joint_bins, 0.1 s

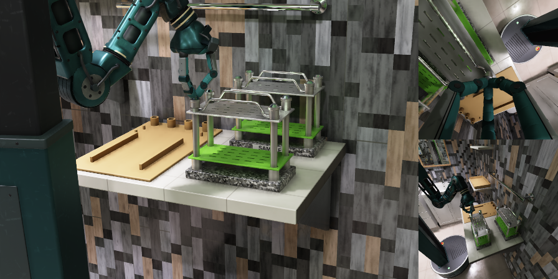R joints 41 8 131 -23 -104 -156, 308 -252 212, 0 0 -100, -22 98 0, 1, tips 0 -9 151, 7 4 150, -8 5 150. Torso joints 767. Base. Camera -945 -521 525, 93 18 -32, 18 -98 -3

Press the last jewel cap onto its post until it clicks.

128 127 125 128 132 130 0 128 128 128 128 128 128 128 128 128 128 128 128 128
